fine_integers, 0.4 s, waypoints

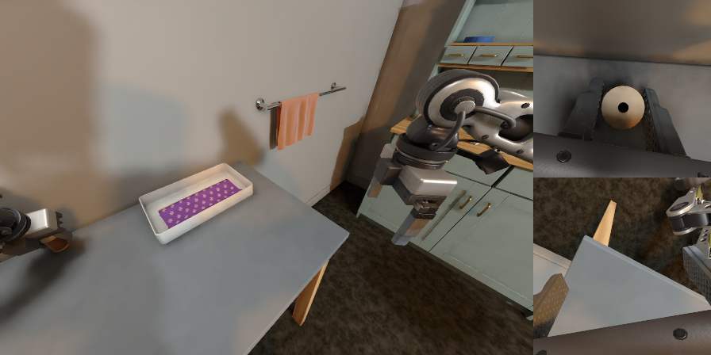R 330 -275 162, 0 0 -100, -97 23 0, 108. L 466 488 26, 43 20 -88, 43 -90 0, 35. Base. Camera 126 -12 425, 79 -11 -60, -14 -99 0
33015,-27485,16221,19532,-24565,-30,10783,46644,48780,2647,-28798,-6451,-7219,3528,0,0,0

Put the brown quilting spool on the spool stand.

33022,-27424,16218,19594,-24544,-24,10783,46645,48778,2650,-28800,-6438,-7108,2766,0,1,7
